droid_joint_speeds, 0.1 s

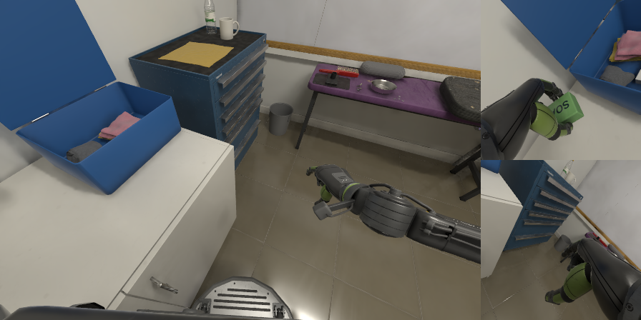R joints 43 71 -64 143 17 -65 71, 400 -197 62, 28 8 -96, 94 16 29, 54, tips 15 -1 125, 15 94 125, 7 43 74, -10 41 66, -21 39 60. L joints 68 114 -62 104 74 -58 38, 336 644 207, 9 8 -99, -77 -62 -13, 47, tips 16 -17 124, 24 -79 125, 6 -79 125, -10 -43 56, -22 -42 50. Torso joints 333. Base. Head 3 49. Camera 97 5 519, 66 3 -75, 5 -100 0

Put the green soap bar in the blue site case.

[0.00, 0.00, 0.00, 0.00, 0.00, 0.00, 0.00, 0.43, 0.000, 0.000, 0.000, 0.000, 0.000, 0.000, 0.000, 0.000, 0.000, 0.000, 0.000, 0.000, 0.000, 0.000, 0.000, -0.11, -0.45, 0.40, 0.07, -0.30, -0.47, 0.38, 0.67, 0.000, 0.000, 0.000, 0.000, 0.000, 0.000, 0.000, 0.000, 0.000, 0.000, 0.000, 0.000, 0.000, 0.000, 0.000, 0.000, 0.000, 0.000, 0.00, 0.00, 0.00]
